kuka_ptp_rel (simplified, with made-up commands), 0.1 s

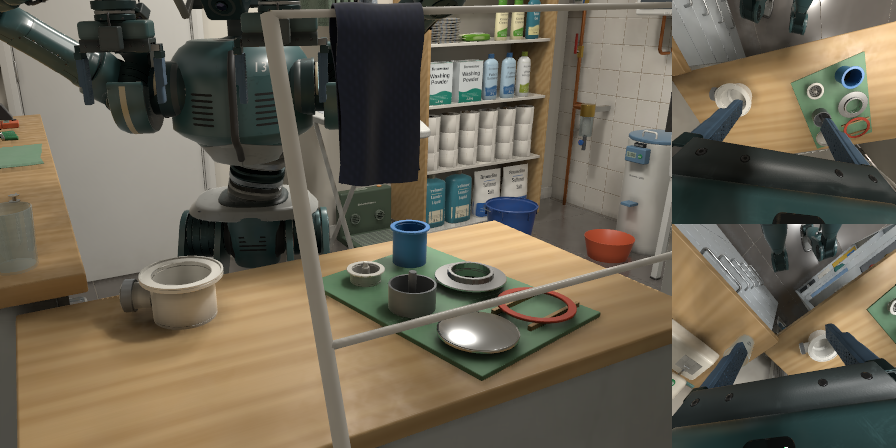R joints 138 44 -99 116 -48 98 -108, 317 -155 308, 0 0 -100, 0 100 0, 110. L joints 133 31 -101 96 -53 98 -116, 401 114 316, 0 0 -100, 0 100 0, 110. Torso joints 362. Base. Camera 1382 179 444, -94 1 -33, 2 100 -2

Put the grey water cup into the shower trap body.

R: PTP_REL {A1 1.54, A2 -0.41, A3 -1.82, A4 -0.10, A5 0.63, A6 -0.89, A7 9.52}
R: GRIP(75.0)
L: PTP_REL {A1 -1.24, A2 1.94, A3 -0.94, A4 0.30, A5 -1.82, A6 -0.44, A7 -1.48}
L: GRIP(70.0)
